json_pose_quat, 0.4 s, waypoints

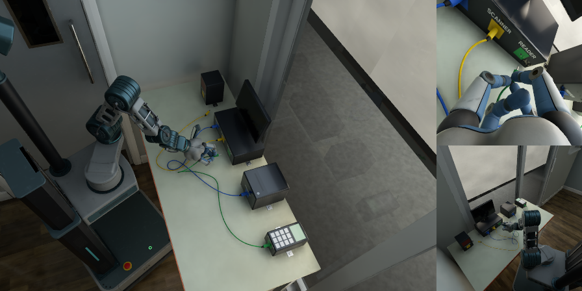R 491 -193 859, 62 -33 -71, -46 -89 1, 2, tips 0 -7 155, 19 0 157, 0 14 155, 24 0 98. Base. Camera -66 -757 2124, 41 38 -83, 74 -67 5
{"arm": {"position": [0.491, -0.193, 0.859], "rotation": [0.093, 0.899, -0.219, 0.367], "gripper": 0.002, "thumb": [0.000, -0.007, 0.155], "index": [0.019, 0.000, 0.157], "middle": [0.000, 0.014, 0.155], "ring": [0.024, 0.000, 0.098]}, "base": [0.000, 0.000, 0.000]}

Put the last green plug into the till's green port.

{"arm": {"position": [0.523, -0.202, 0.842], "rotation": [0.089, 0.899, -0.212, 0.373], "gripper": 0.000, "thumb": [0.000, -0.001, 0.151], "index": [0.016, 0.000, 0.155], "middle": [0.000, 0.006, 0.150], "ring": [0.023, 0.000, 0.098]}}
